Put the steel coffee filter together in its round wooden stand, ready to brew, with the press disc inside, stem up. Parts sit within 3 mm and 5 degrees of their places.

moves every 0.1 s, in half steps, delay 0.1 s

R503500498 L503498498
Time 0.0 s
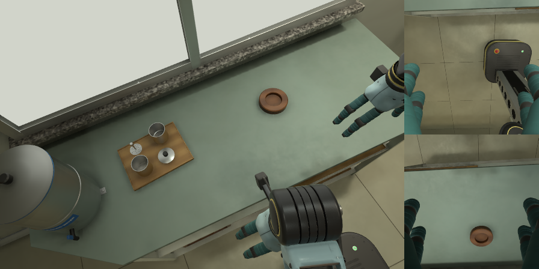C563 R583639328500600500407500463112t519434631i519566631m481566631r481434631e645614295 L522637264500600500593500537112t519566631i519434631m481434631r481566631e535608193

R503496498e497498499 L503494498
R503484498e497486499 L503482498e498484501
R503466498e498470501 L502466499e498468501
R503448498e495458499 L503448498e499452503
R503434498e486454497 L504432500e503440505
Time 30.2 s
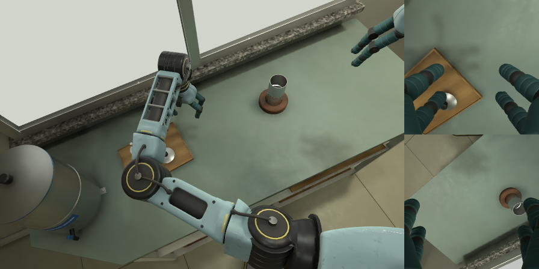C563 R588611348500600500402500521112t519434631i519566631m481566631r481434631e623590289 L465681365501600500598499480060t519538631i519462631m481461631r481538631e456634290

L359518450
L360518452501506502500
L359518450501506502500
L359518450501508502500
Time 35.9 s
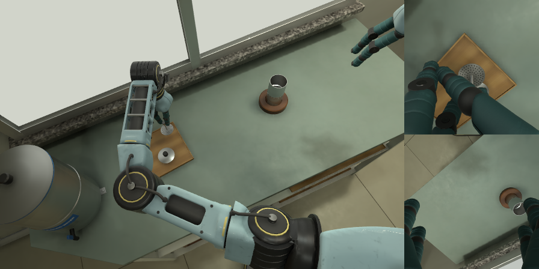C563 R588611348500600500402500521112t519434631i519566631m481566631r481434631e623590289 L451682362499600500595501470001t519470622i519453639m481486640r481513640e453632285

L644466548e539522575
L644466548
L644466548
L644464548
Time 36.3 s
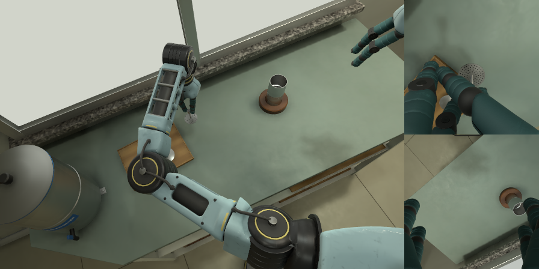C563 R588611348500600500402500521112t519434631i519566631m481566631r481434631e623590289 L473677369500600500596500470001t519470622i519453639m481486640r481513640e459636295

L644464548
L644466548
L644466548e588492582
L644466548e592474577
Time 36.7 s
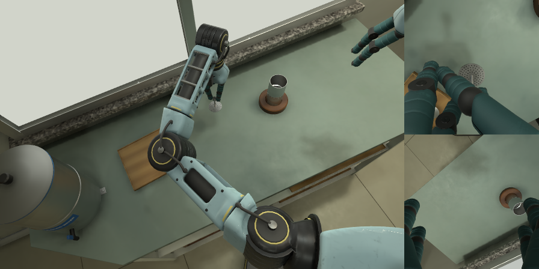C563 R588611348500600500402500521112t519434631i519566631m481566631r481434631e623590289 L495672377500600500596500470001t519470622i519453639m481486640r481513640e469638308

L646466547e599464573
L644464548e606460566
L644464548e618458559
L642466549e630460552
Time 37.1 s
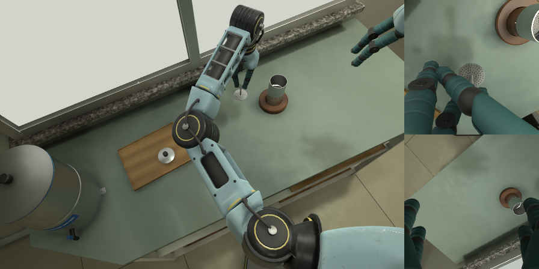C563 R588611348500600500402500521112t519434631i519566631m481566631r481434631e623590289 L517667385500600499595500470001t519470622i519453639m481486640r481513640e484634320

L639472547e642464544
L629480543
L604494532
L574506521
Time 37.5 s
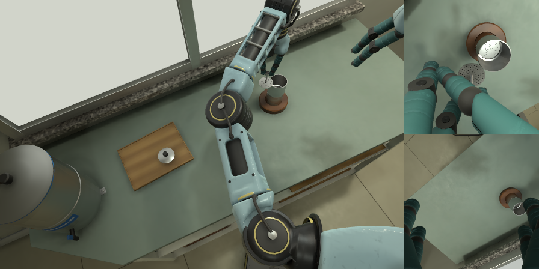C563 R588611348500600500402500521112t519434631i519566631m481566631r481434631e623590289 L539662393500600499595500470001t519470622i519453639m481486640r481513640e505628327

L541508510
hold
hold
hold
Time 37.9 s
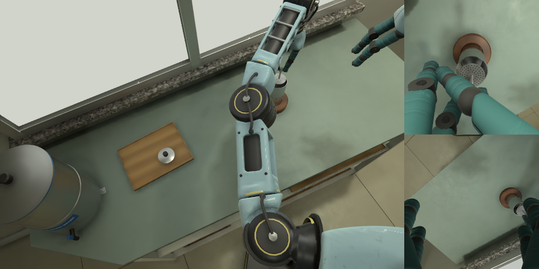C563 R588611348500600500402500521112t519434631i519566631m481566631r481434631e623590289 L548663396500600500595500470001t519470622i519453639m481486640r481513640e516626328

hold
L502508496501500502500
L504520495502500503500
L504542495
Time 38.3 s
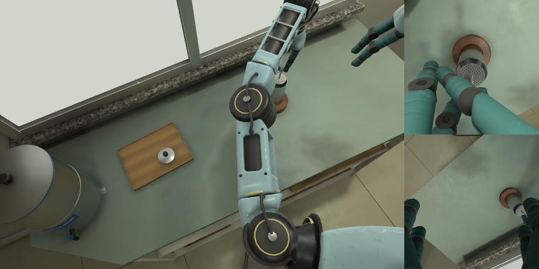C563 R588611348500600500402500521112t519434631i519566631m481566631r481434631e623590289 L548664396499600500595501470001t519470622i519453639m481486640r481513640e516626328

L503560493
L501572495
L501572495
L500562496
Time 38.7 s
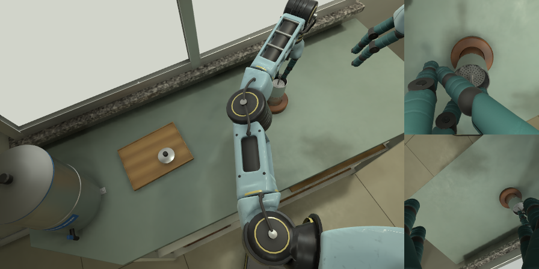C563 R588611348500600500402500521112t519434631i519566631m481566631r481434631e623590289 L548673396498600501595502470001t519470622i519453639m481486640r481513640e514630329

L502550496
L502538496
L502526496
hold
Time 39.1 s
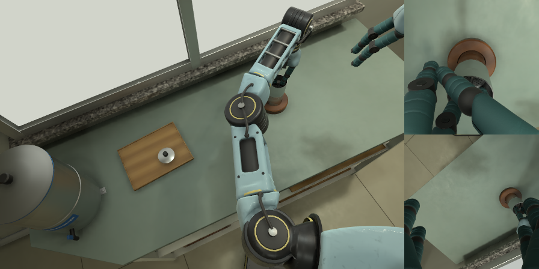C563 R588611348500600500402500521112t519434631i519566631m481566631r481434631e623590289 L549681396498600501595502470001t519470622i519453639m481486640r481513640e513635328

L500506496
hold
hold
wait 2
Li500498500m500498500r500502500
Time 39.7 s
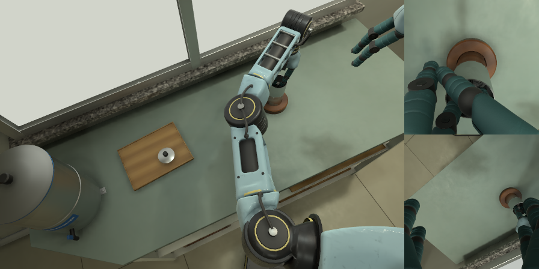C563 R588611348500600500402500521112t519434631i519566631m481566631r481434631e623590289 L548682396498600501595502470001t519470622i519453639m481487640r481513640e512636328

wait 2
Li500498500m500498500r500502500
Li500498500
hold
Li500498500m500498500r500502500
Li500498500
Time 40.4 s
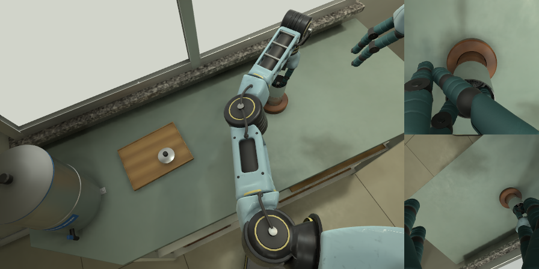C563 R588611348500600500402500521112t519434631i519566631m481566631r481434631e623590289 L548683396498600501595502470004t519467619i519446637m481483640r481516641e512636328

hold
Li500498499m500498500r500502500
hold
Li500498499
Lr500502500
Li500498499
L502498496r500502500
L502486496
L502472496i500498499r500502500
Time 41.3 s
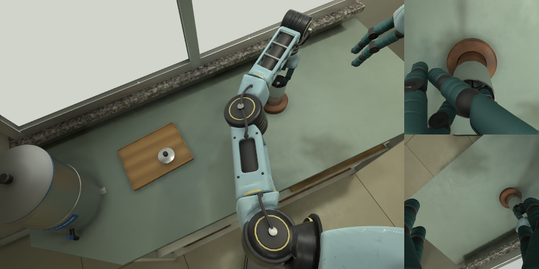C563 R588611348500600500402500521112t519434631i519566631m481566631r481434631e623590289 L548682396498600501595502470007t519465618i519442636m481483640r481515640e512636328

L501452497
L500444496m500498500r500502500
L500452496i500498499
hold
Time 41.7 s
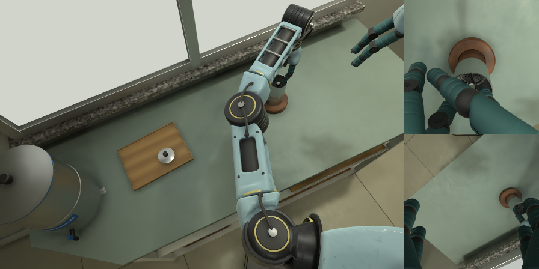C563 R588611348500600500402500521112t519434631i519566631m481566631r481434631e623590289 L548677396498600501595502470008t519464617i519440635m481481640r481517640e513633329

Lm500498500r500502500
Li500499499
L502498496i500499499
L502498496m500498500r500502500
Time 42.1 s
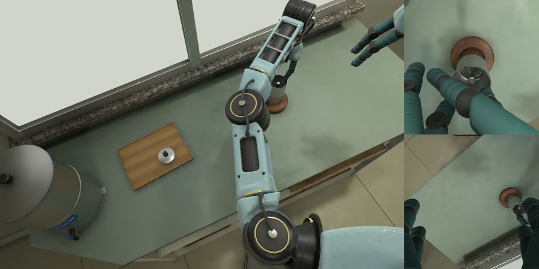C563 R588611348500600500402500521112t519434631i519566631m481566631r481434631e623590289 L548674396498600501595502470009t519464617i519438634m481479640r481519640e513631329

Li500499499
Lt500511509i500498499m500492500r500508500
Lt500538521i500498499m500482499r500522499
Lt500565522i500497498m500471496r500534495
Lt500585508i500497498m500463491r500535493
Lt500567496
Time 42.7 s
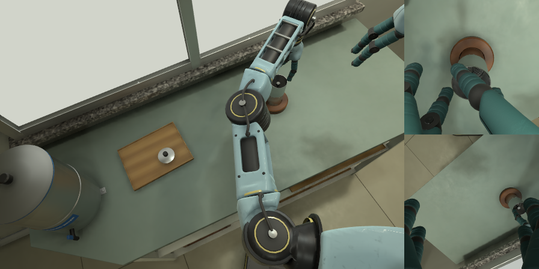C563 R588611348500600500402500521112t519434631i519566631m481566631r481434631e623590289 L548674396498600501595502470043t519496636i519436633m481464640r481537640e513631329

Lt500543491r500514495
Lt500516494m500491496r500510495
Lt500507497r500507497
L500498496t500497498i500506500m500504499r500499498
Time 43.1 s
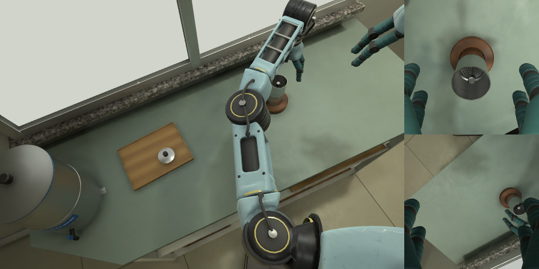C563 R588611348500600500402500521112t519434631i519566631m481566631r481434631e623590289 L548674396498600501595502470112t519563633i519434631m481436632r481561633e513631329

L488494488501494502500t500490499i500512500m500512500r500490499
L472492477501488502500t500489500i500512500m500512500
L442496458500482500500t500489500i500511500m500512500r500489500
L412504441500480500500t500489500i500511500m500511500r500489500
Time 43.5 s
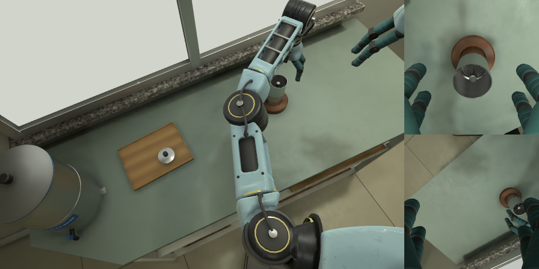C563 R588611348500600500402500521112t519434631i519566631m481566631r481434631e623590289 L547673395498600501596502472096t519556631i519444631m481444631r481557631e511632328

L390514427499478498500t500489500i500511500m500511500r500488500
L377522418499478498500t500489500i500511500m500511500r500489500
L373526416499478498500t500489500i500511500m500511500r500489500
L372528414497478499500t500489500i500511500m500511500r500489500
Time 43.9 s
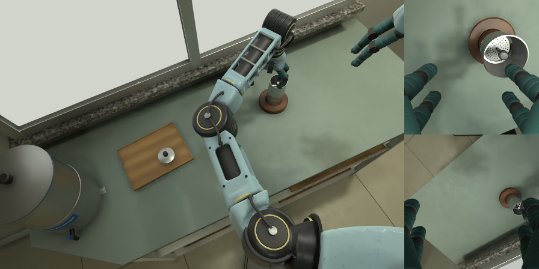C563 R587611348500600500402500521112t519434631i519566631m481566631r481434631e623590289 L532675386498600502599502483072t519543631i519455631m481456631r481544631e491636323

L372528414497478499500t500499500i500502500m500502500r500498500
L372530414496478500500t500495499i500508499m500508499r500492499
L371530415497478499500t500499500i500501500m500501500r500499500
L371530415497478499500t500494499i500507499m500507499r500493499
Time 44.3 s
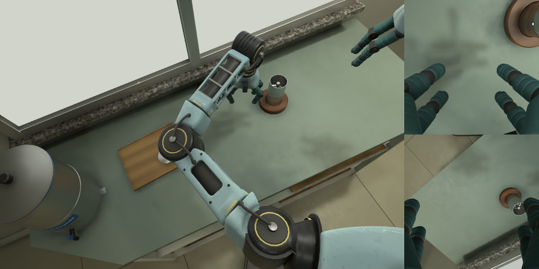C563 R588611348500600500402500521112t519434631i519566631m481566631r481434631e623590289 L512679373499600502600501495057t519536631i519463631m481464631r481537631e471638310

L371530415497478499500t500498500i500502500m500502500r500498500
L372530414497478499500t500497499i500506499m500506499r500494499
L372528414498478501500t500501500i500501500m500500501r500499500
L372528414498478501500m500499500
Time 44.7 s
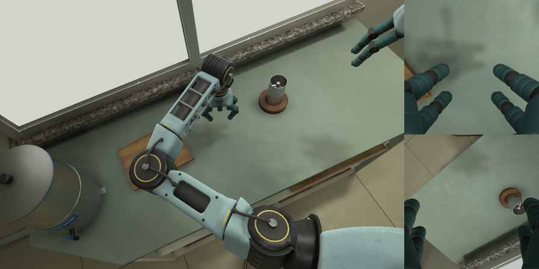C563 R588611348500600500402500521112t519434631i519566631m481566631r481434631e623590289 L492684361499600501600501506047t519531631i519468631m481469631r481532631e457636293

L372528414498478501500
L373528416497478499500i500499500m500499500
L372528417497478499500r500501500
L374530417500478500500
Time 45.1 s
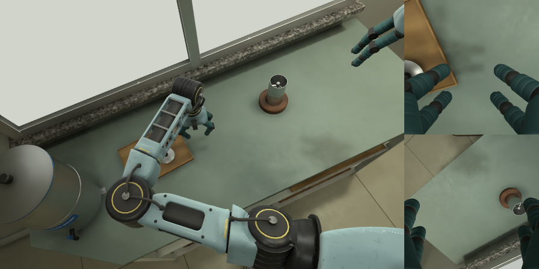C563 R588611348500600500402500521112t519434631i519566631m481566631r481434631e623590289 L472689348499600501598501518047t519532631i519469631m481468631r481531631e451628275

L381534420500478500500
L392536428500478500500e500474439
L417536445500478500500e501488460
L445532463500480500500
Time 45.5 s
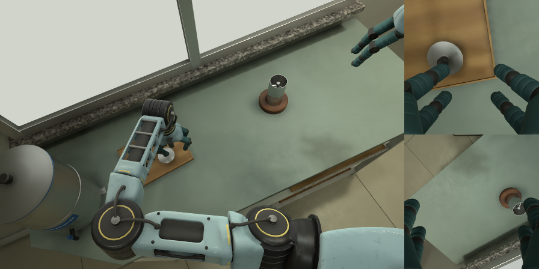C563 R588611348500600500402500521112t519434631i519566631m481566631r481434631e623590289 L454695336500600500596500529048t519532631i519468631m481468631r481532631e450622262

L470522478501484502500
hold
hold
hold
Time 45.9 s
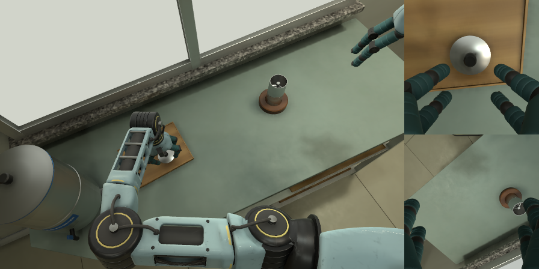C563 R588611348500600500402500521112t519434631i519566631m481566631r481434631e623590289 L446699332500600500592500538048t519532631i519468631m481468631r481532631e450621258

hold
hold
L502508499t500488500i500512500m500512500r500488500
L502520499
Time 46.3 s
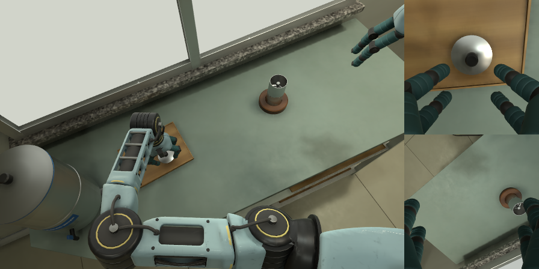C563 R588611348500600500402500521112t519434631i519566631m481566631r481434631e623590289 L446699332500600501592500539048t519532631i519468631m481468631r481532631e450621258

L502534499497500499500t500488500i500512500m500512500r500488500
L501540497t500492500i500508500m500508500r500492500
L501536497t500497500i500505499m500506499r500495499
L501528497t500497500i500504500m500504500r500497500
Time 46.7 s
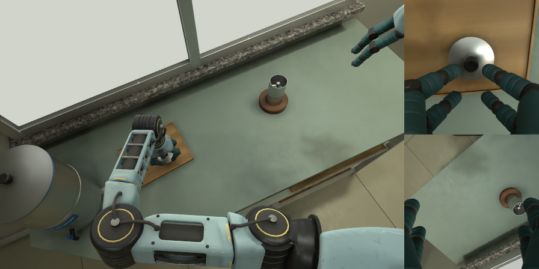C563 R588611348500600500402500521112t519434631i519566631m481566631r481434631e623590289 L446704332500600499592500539021t519518631i519481631m481481631r481519631e450622260

Lt500499500i500501500
Lt500496499i500506499m500506498r500494499
Lt500499500i500501500m500501500r500499500
Lt500496499i500506498m500506498r500495498
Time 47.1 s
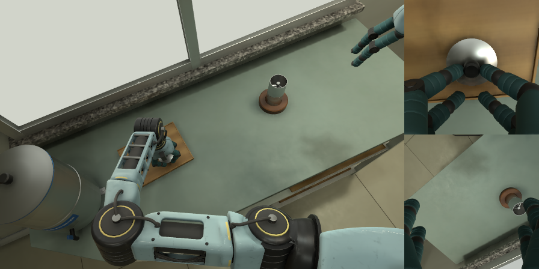C563 R588611348500600500402500521112t519434631i519566631m481566631r481434631e623590289 L446707332500600499592500539016t519516631i519484631m481485630r481515630e449622261

Lt500494498i500510497m500509497r500492497
Lt500492497i500512495m500511496r500490496
Lt500492497i500512496r500491497
Lm500505498
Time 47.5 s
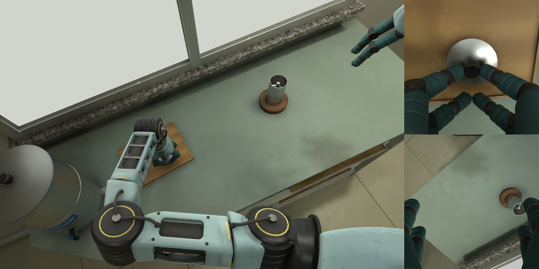C563 R588611348500600500402500521112t519434631i519566631m481566631r481434631e623590289 L446707332500600499592500539013t519515630i519486630m481494628r481508628e449622261

L502496499i500512496
L504484500
L512468504
L535448516
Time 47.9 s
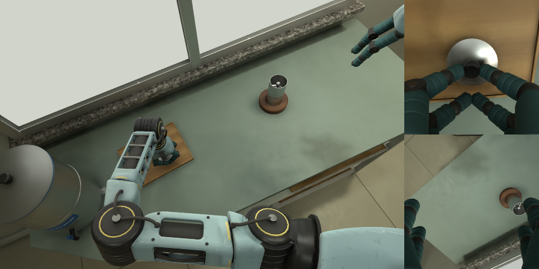C563 R588611348500600500402500521112t519434631i519566631m481566631r481434631e623590289 L446706332500600499592500539013t519515630i519486631m481494628r481507628e450622261

L560434529
L585430544
L603436554
L615444558
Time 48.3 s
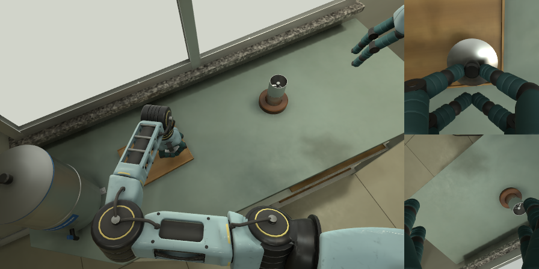C563 R588611348500600500402500521112t519434631i519566631m481566631r481434631e623590289 L455697337500600499592500539013t519515630i519486631m481494628r481507628e450622262

L620452562
L623454563502500499500
L625456562
L626456564
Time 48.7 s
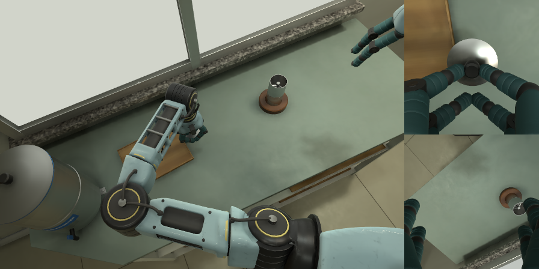C563 R588611348500600500402500521112t519434631i519566631m481566631r481434631e623590289 L474690347500600499592501539013t519515630i519486631m481494628r481507628e450627273

L626458564
L626458564e546540610
L626458564e559534612
L626458564e568524611
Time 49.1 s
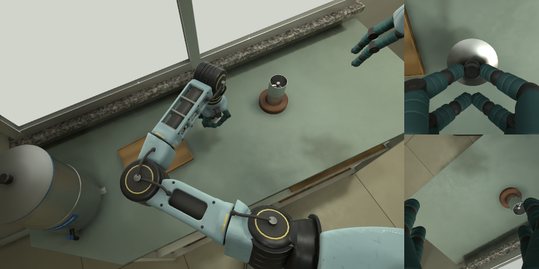C563 R588611348500600500402500521112t519434631i519566631m481566631r481434631e623590289 L493683357500600499592500539013t519515630i519486631m481494628r481507628e455634288

L626458564
L625458562
L625456562
L626458561
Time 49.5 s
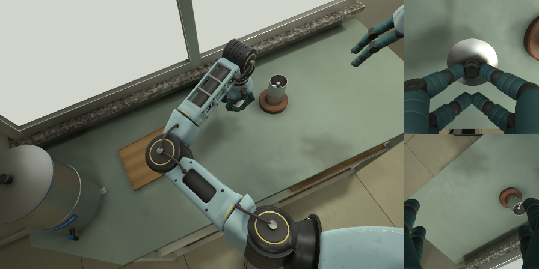C563 R588611348500600500402500521112t519434631i519566631m481566631r481434631e623590289 L512677367500600499592500539013t519515630i519486631m481494628r481507628e466638305

L627458563
L627462563e615472577
L625466562e618464566
L618478559
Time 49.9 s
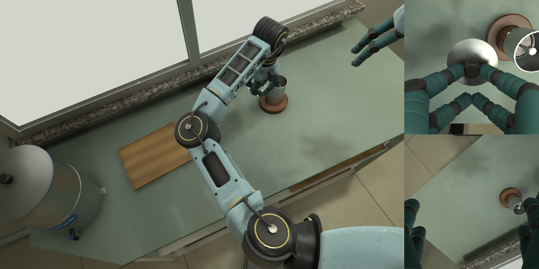C563 R588611348500600500402500521112t519434631i519566631m481566631r481434631e623590289 L531671377500600499592500539013t519515630i519486631m481494628r481507628e483637319

L605492553
L578510539
L550520524
L523520511
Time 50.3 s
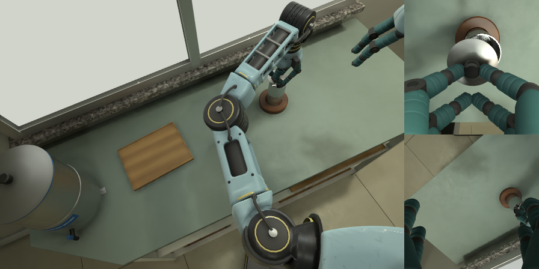C563 R588611348500600500402500521112t519434631i519566631m481566631r481434631e623590289 L547670386500600499592501539013t519515630i519486631m481494628r481507628e500632326

L509514504
hold
hold
hold
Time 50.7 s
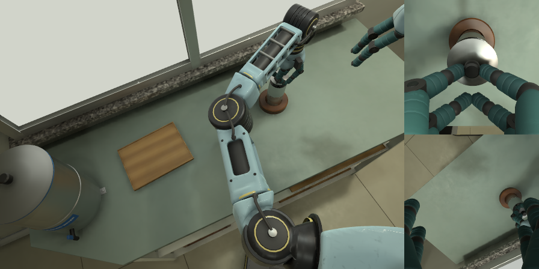C563 R587611348500600500402500521112t519434631i519566631m481566631r481434631e623590289 L549672387500600500592500539013t519515630i519486631m481494628r481507628e503633327

hold
L500504496
L500510496
L500516496
L501520497
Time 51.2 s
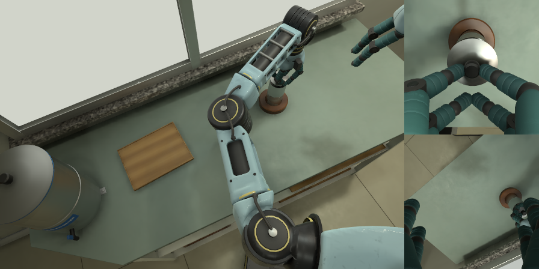C563 R588611348500600500402500521112t519434631i519566631m481566631r481434631e623590289 L548674387500600500592500539013t519515630i519486631m481494628r481507628e503633327

L501520497
L501518497
hold
hold
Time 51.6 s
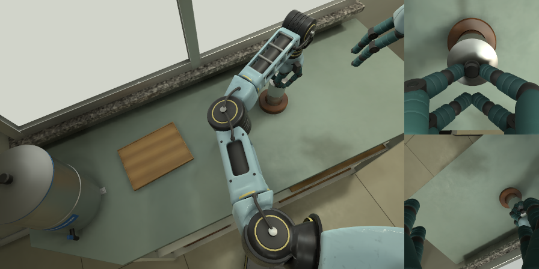C563 R588611348500600500402500521112t519434631i519566631m481566631r481434631e623590289 L548677387500600500592500539013t519515630i519486631m481494628r481507628e502635327

hold
hold
L501500497t500496499i500506498m500502499r500498499
Lt500499500i500499500m500499500r500500501
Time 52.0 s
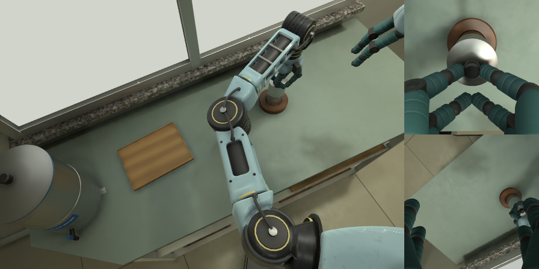C563 R588611348500600500402500521112t519434631i519566631m481566631r481434631e623590289 L548677387500600500592500539013t519515630i519486631m481494628r481507628e502635327

Lt500502500i500498500m500498500r500502500
Lt500504500i500496500m500496500r500504500
Lt500511500i500490500m500487502r500513501
Lt500524500i500477500m500473503r500527503
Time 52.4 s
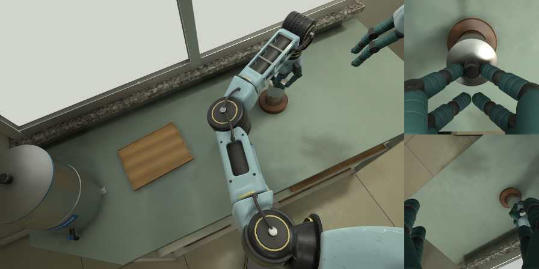C563 R588611348500600500402500521112t519434631i519566631m481566631r481434631e623590289 L548677387500600500592500539019t519518630i519483631m481491628r481509628e502635327

L502498496t500532500i500468500m500462503r500538503
Lt500537500i500462500m500456502r500543502
Lt500528500i500468499m500463500r500536500
Lt500517500i500479499r500524499
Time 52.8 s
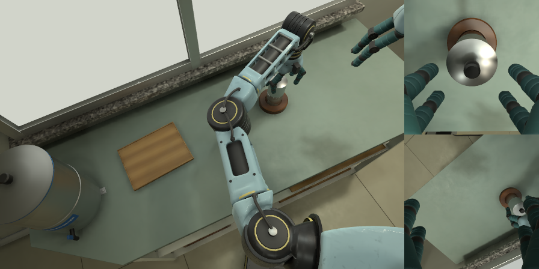C563 R588611348500600500402500521112t519434631i519566631m481566631r481434631e623590289 L548677387500600500592500539089t519554632i519449632m481452633r481548632e502635327

hold
Lt500502500
hold
Lm500499500
L501492497
L501482497
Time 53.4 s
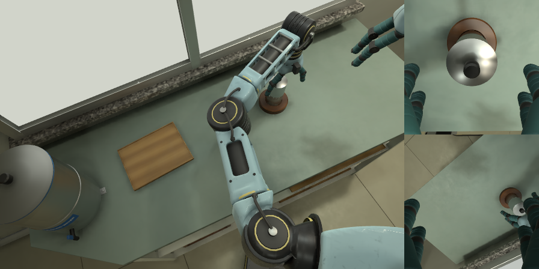C563 R588611348500600500402500521112t519434631i519566631m481566631r481434631e623590289 L548677387500600500592500539112t519566631i519434631m481434631r481566631e502635327

L502462496
L505438492
L507422489
L508414486
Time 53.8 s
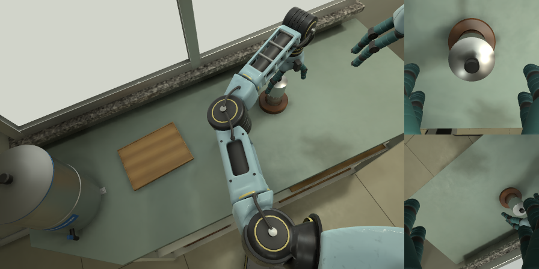C563 R588611348500600500402500521112t519434631i519566631m481566631r481434631e623590289 L548673387500600500592500539112t519566631i519434631m481434631r481566631e502633327

L508424486e513458502
L506440487e510464501
L504460491e507468500
Le504480500
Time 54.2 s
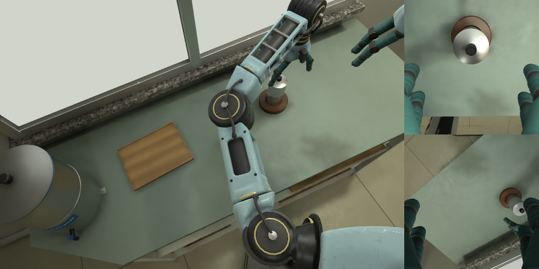C563 R588611348500600500402500521112t519434631i519566631m481566631r481434631e623590289 L549661385500600500592500539112t519566631i519434631m481434631r481566631e503627327

L501490495
hold
hold
hold
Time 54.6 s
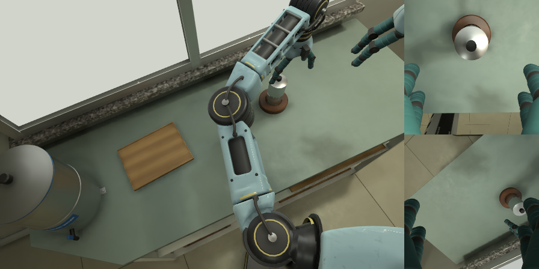C563 R588611348500600500402500521112t519434631i519566631m481566631r481434631e623590289 L550659384500600500592500539112t519566631i519434631m481434631r481566631e503625327

hold
hold
hold
hold
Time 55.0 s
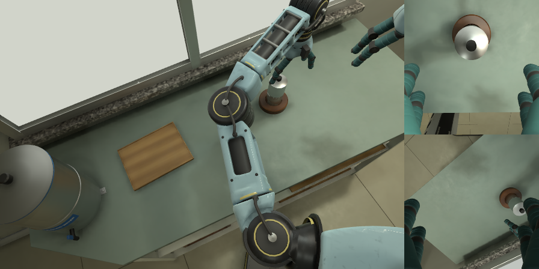C563 R588611348500600500402500521112t519434631i519566631m481566631r481434631e623590289 L550659384500600500592500539112t519566631i519434631m481434631r481566631e503625327

hold
hold
hold
hold
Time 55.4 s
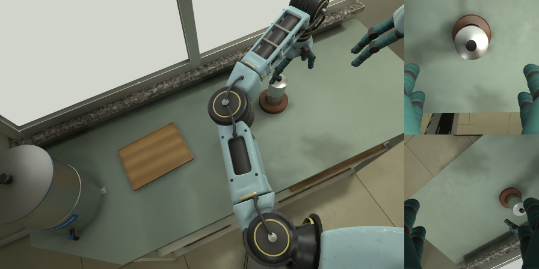C563 R588611348500600500402500521112t519434631i519566631m481566631r481434631e623590289 L550659384500600500592500539112t519566631i519434631m481434631r481566631e503625327

done
